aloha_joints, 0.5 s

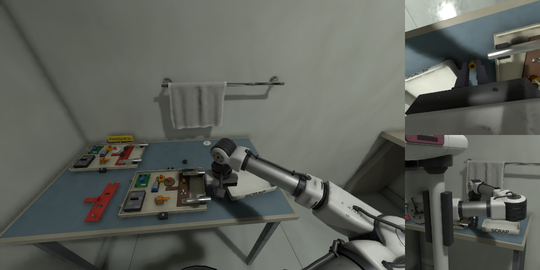R joints 82 94 -82 134 99 -94 -129, 571 -91 22, -1 0 -100, -2 100 0, 17. Torso joints 482. Base. Camera 258 -5 520, 83 -5 -56, -6 -100 0
[1.434, 1.633, -1.425, 2.332, 1.719, -1.641, -2.249, 0.15, 0.482, 0.000, 0.000, 0.000]

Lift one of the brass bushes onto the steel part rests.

[1.435, 1.612, -1.471, 2.342, 1.670, -1.621, -2.247, 0.25, 0.481, 0.000, 0.000, 0.000]
